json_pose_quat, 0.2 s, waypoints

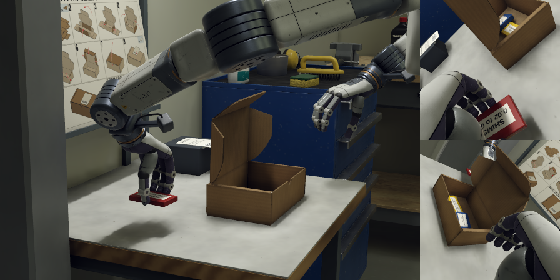R 320 -199 146, 21 23 -95, 62 72 31, 61, tips 15 9 125, 21 85 126, 4 84 125, -12 85 122, -27 87 110. L 572 245 74, 0 -2 -100, 13 99 -1, 45, tips 15 -13 125, 21 -74 126, 4 -74 126, -13 -74 122, -28 -70 109. Base. Camera -64 1410 477, 40 -89 -22, -91 -41 1
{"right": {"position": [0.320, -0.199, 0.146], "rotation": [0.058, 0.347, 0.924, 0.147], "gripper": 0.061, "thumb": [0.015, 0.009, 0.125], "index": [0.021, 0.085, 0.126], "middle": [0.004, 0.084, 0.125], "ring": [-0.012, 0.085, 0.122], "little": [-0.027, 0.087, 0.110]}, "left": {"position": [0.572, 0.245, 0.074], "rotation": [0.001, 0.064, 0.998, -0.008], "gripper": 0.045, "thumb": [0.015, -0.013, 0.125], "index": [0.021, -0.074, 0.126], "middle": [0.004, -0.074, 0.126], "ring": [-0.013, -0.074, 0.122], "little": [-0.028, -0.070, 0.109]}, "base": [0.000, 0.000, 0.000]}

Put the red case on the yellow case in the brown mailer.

{"right": {"position": [0.320, -0.198, 0.146], "rotation": [0.058, 0.347, 0.924, 0.146]}, "left": {"position": [0.522, 0.243, 0.091], "rotation": [0.002, -0.018, 1.000, -0.009], "gripper": 0.031, "thumb": [0.015, -0.027, 0.123], "index": [0.021, -0.067, 0.125], "middle": [0.004, -0.071, 0.125], "ring": [-0.013, -0.073, 0.121]}}
